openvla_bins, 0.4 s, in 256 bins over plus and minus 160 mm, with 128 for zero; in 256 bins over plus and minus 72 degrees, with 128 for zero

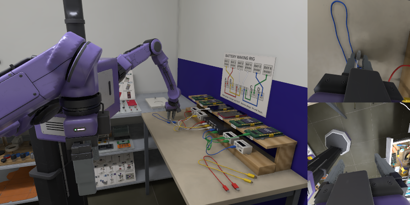R -126 131 391, 1 95 30, 21 29 -93, 94. L 122 103 1425, -6 79 62, 98 -6 18, 25. Base. Camera 556, -1 -95 -30

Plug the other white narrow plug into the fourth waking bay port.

128 128 128 128 128 128 255 128 130 129 128 128 128 67 128 128 128
